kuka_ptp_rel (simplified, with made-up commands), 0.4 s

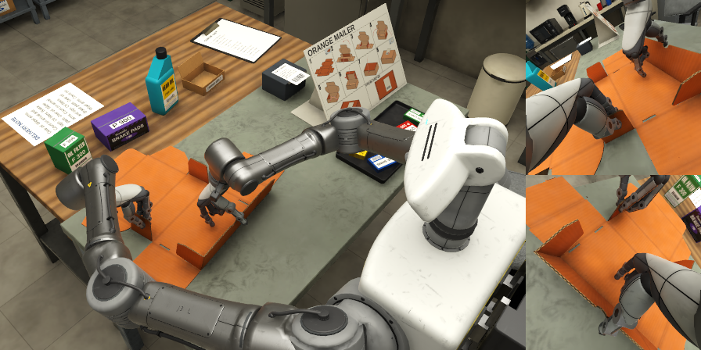R joints 59 30 -64 103 57 -90 61, 578 -24 45, -43 -14 -89, 85 27 -46, 63, tips 10 -4 133, 16 104 135, 7 47 80, -11 43 71. L joints 67 32 -55 55 105 -73 -53, 735 124 60, -17 -2 -99, -13 99 0, 0, tips 17 -42 133, 24 -54 136, 7 -55 134, -11 -54 132. Torso joints 712. Base. Camera -33 510 1087, 46 -51 -73, -75 -66 -1

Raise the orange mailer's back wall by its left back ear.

R: PTP_REL {A1 -0.79, A2 -0.52, A3 -0.71, A4 -1.31, A5 -1.04, A6 1.20, A7 -0.60}
R: GRIP(58.9)
R: SET_thumb({thumb_x 0.7, thumb_y 1.2, thumb_z 0.5})
L: PTP_REL {A1 0.10, A2 -0.22, A3 0.03, A4 -0.51, A5 0.03, A6 -0.12, A7 -0.24}
L: SET_index({index_x 0.1, index_y -1.2, index_z 0.5})
